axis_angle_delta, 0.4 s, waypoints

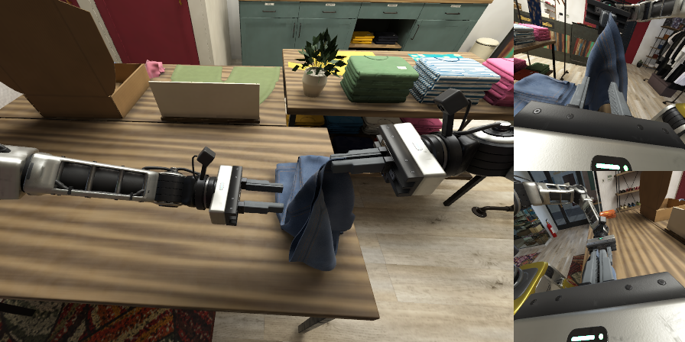R 352 -132 1097, 4 98 -17, 100 -4 3, 4. L 351 -39 999, -6 -100 -5, -100 6 0, 36. Base. Head 0 49. Camera 118 0 1343, 66 0 -75, 0 -100 0

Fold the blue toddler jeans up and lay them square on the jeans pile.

right position: -0.2 0.1 0.1; rotation: 0.03 -0.87 -0.49 0.4; gripper: 0.5
left position: -0.3 0.6 1.3; rotation: 0.90 -0.19 -0.39 11.8
head: 0.1 0.0
